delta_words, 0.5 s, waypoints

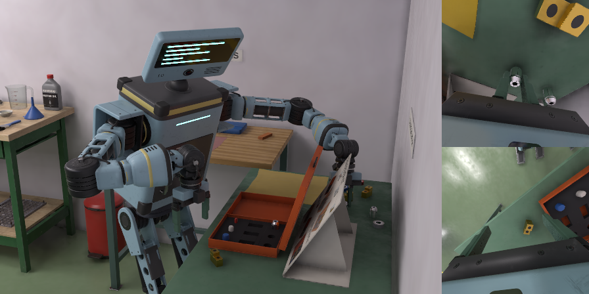R -90 732 1467, 0 100 1, 67 0 74, 110. L 465 827 1805, -2 96 -27, 100 1 -4, 24. Base. Camera 1739, 0 32 95, 100 0 0

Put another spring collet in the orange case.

R right 0 L left 22 up 45 away 45 tipnear 5 ccw 1 close 8 B500500500
